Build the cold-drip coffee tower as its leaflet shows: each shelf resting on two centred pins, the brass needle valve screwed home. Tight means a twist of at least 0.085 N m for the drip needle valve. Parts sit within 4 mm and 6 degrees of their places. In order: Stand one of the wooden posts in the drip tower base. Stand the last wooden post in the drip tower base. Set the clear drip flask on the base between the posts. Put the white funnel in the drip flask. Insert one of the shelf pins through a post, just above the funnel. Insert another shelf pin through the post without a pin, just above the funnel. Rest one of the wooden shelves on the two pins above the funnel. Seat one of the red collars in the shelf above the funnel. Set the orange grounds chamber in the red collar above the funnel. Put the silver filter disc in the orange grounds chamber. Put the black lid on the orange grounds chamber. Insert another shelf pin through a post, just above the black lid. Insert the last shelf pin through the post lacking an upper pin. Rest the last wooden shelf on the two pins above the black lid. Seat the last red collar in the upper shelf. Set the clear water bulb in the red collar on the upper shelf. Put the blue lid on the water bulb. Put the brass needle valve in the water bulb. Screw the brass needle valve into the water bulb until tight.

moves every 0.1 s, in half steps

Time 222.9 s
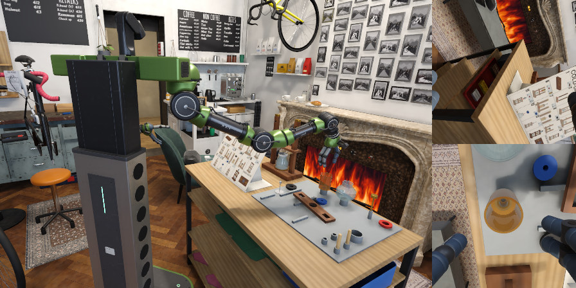C518 R646616550499600500413499450075t500453645i512545646m488546647e548578524 L410616666587540530548416473126t500575645i512426647m488426647e359627570

R499546498
hold
R496504500
hold
hold
hold
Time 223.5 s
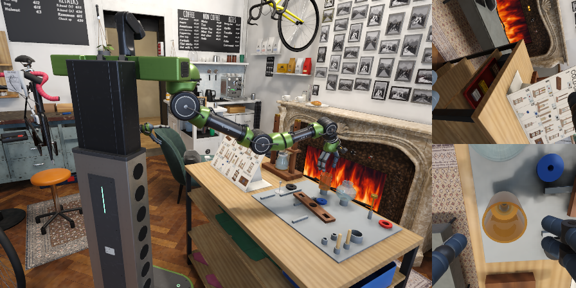C518 R646620550500600500413500450075t500453645i512545646m488546647e547580524 L410616666587540530548416473126t500575645i512426647m488426647e359627570

R497516499
R497534499
R497546499
R497546499t500505500i500496500m500496500
R497542499i500495500m500495500
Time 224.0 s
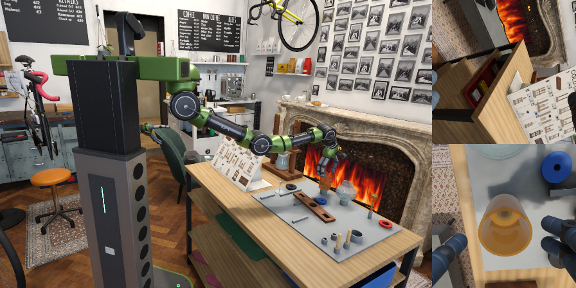C518 R646628550500600500413500451072t500455645i512544646m488544647e547581524 L410616666587540530548416473126t500575645i512426647m488426647e359627570

R497538499t500505500i500495500m500495500
R497524499t500505500i500495500m500495500
Rt500505500i500495500m500495500
Rt500505500i500495500m500495500
Rt500505500i500495500m500495500
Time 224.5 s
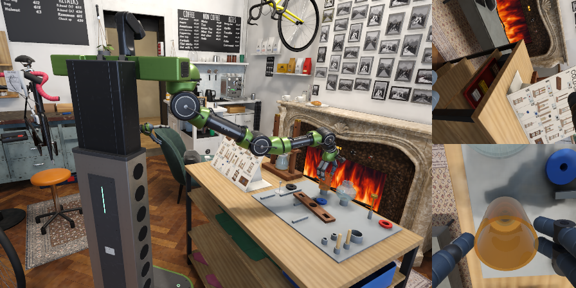C518 R646633550500600500413500450059t500462645i512537646m488538647e546582524 L410616666587540530548416473126t500575645i512426647m488426647e359627570

Rt500505500i500495500m500495500
Rt500505500i500495500m500495500
Rt500500501i500500501m500499500
Rt500505499i500496499m500496499
Rt500512497i500491498m500492498
Rt500517496i500487498m500488498
Rt500515496i500488498
Rt500515497i500487498m500487498
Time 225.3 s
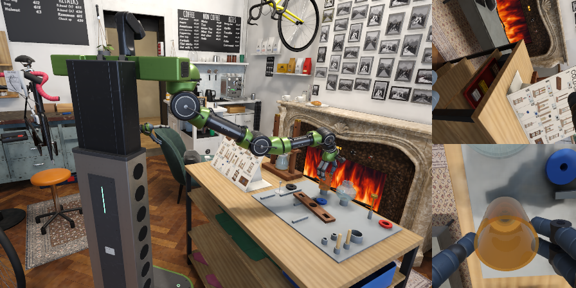C518 R646633550500600500413500450050t500467645i512534647m488534646e546582524 L410616666587540530548416473126t500575645i512426647m488426647e359627570

R497486497
R497468497
R497448499
R497436499
R494424500
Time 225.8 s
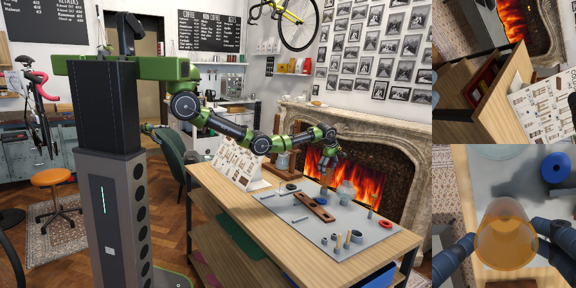C518 R646625550500600500413500451050t500467645i512534647m488534646e547581524 L410616666587540530548416473126t500575645i512426647m488426647e359627570

R489410504
R478396511501498497500
R462386519500494496500
R446386526499490492500
R432390535500484489500
